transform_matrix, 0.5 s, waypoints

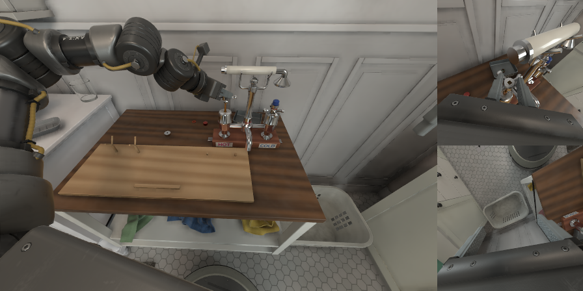R 472 -360 271, 0 0 -100, 0 100 0, 110. L 622 139 219, 71 -46 -53, -54 -84 0, 28. Base. Head 16 44. Camera 129 23 458, 69 20 -70, 28 -96 0
right matrix: -1.000 0.000 0.003 0.472 0.000 1.000 0.003 -0.360 -0.003 0.003 -1.000 0.271; gripper: 0.110
left matrix: 0.448 -0.537 0.715 0.622 -0.285 -0.843 -0.456 0.139 0.847 0.001 -0.531 0.219; gripper: 0.028
base: 0.000 0.000 0.000
head: 0.279 0.771

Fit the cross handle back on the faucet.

left matrix: 0.446 -0.537 0.716 0.621 -0.281 -0.843 -0.458 0.139 0.850 0.004 -0.527 0.208; gripper: 0.013
